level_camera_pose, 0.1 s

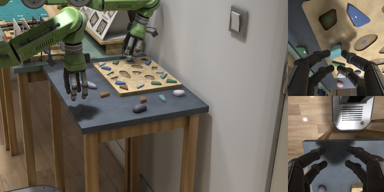R -215 681 1492, 2 100 0, -40 0 92, 41, tips 18 -29 146, 18 29 146, -18 28 146, -18 -28 146. L -51 706 1957, -35 94 -7, 20 0 -98, 21, tips 18 18 147, 18 -19 146, -18 -11 144, -18 10 144. Base. Camera 757, 1 42 91, 100 -2 0
R446670623502600500460500592041t500500500i500500500m500500500r500500500 L487677739465594493520500402021t500500500i500500500m500500500r500500500 B500500500

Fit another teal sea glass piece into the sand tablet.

Ri500501500 L487677739466594493519500402006t500493498i500510497r500499500
